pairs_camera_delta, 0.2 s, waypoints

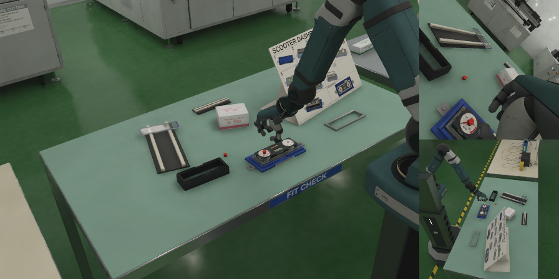R 185 -2 1375, 7 82 56, -61 -41 68, 13, tips 18 27 106, 17 67 108, 6 43 74. Base. Camera 871, -7 -83 -56

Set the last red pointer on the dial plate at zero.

position x=-19 y=-1 z=+12 rotation rx=+1.9 ry=-3.0 rz=-3.9 grip=-2 index index_x=+0 index_y=-2 index_z=-1 middle middle_x=+0 middle_y=+0 middle_z=-1 | base forward=+0 left=+0 turn_left=+0.0
